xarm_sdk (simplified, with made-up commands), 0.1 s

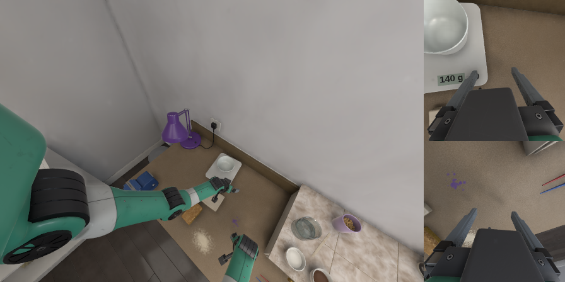R 334 39 62, 0 0 -100, 0 -100 0, 80. L 437 323 41, 48 14 -87, 56 -81 18, 80. Base. Camera 225 71 893, 20 58 -79, 94 -33 0
right.set_servo_cartesian([334.1, 39.1, 62.3, -180.0, 0.0, 0.0])
right.set_gripper_position(850)
left.set_servo_cartesian([437.4, 323.0, 41.0, 168.1, -27.9, 40.6])
left.set_gripper_position(846)
base.move(0.0, 0.0, 0.0)

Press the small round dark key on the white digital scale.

right.set_servo_cartesian([333.8, 39.1, 62.2, -180.0, 0.0, 0.0])
left.set_servo_cartesian([434.8, 321.9, 46.0, 167.4, -27.7, 41.0])
left.set_gripper_position(850)
base.move(0.0, -0.1, 0.0)
